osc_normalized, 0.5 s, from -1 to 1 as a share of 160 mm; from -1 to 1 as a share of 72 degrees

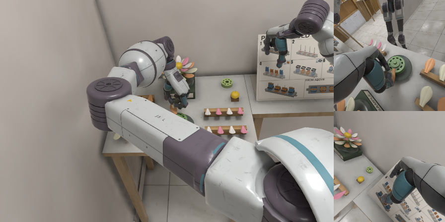R 682 -164 248, 0 0 -100, 100 0 0, 46, tips 22 12 153, 22 103 155, 8 54 93. L 711 257 96, 4 22 -98, 77 61 17, 0, tips 24 -43 133, 27 -72 135, 9 -56 78. Base. Camera -100 410 928, 68 -10 -72, -25 -96 -11

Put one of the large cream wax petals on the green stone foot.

[0.000, 0.000, 0.000, 0.000, 0.000, 0.000, 0.23, 0.000, 0.000, 0.000, 0.000, 0.000, 0.000, 0.000, 0.000, 0.000, -0.116, -0.098, -0.097, 0.016, -0.001, 0.241, 1.00, 0.000, 0.000, 0.000, 0.000, 0.000, 0.000, 0.000, 0.000, 0.000, 0.000, 0.000, 0.000]
